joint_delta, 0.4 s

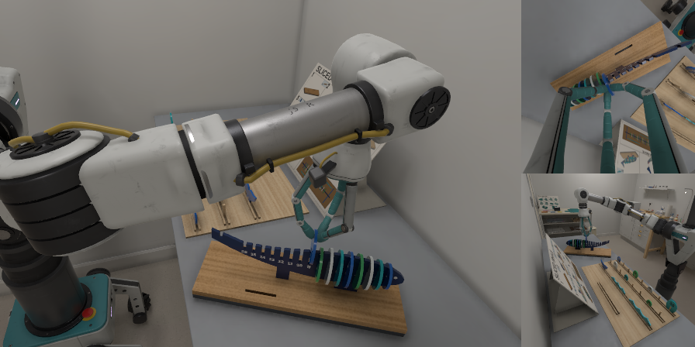R joints 129 53 -112 57 -75 104 88, 632 -438 1013, -6 3 -100, -7 100 4, 1, tips 0 -6 198, 8 5 200, -5 1 199. Torso joints 226. Base. Camera 386 -779 1429, 29 76 -59, 95 -32 5

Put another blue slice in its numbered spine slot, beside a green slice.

R477516498527497471511505t500511495i482487491m515497494 B500500500
